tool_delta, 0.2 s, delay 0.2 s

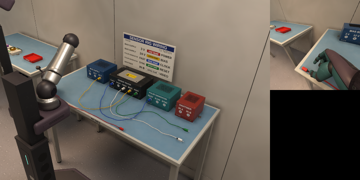R -666 1015 1692, -52 81 26, 45 0 89, 14, tips 15 26 124, 15 67 126, 7 43 74, -10 40 66, -21 39 59. Base. Camera 1077, 2 53 85, 100 -3 0

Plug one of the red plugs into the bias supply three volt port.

R499498509501500499499t500500500i500500500m500500499r500500500l501500500 B500500500
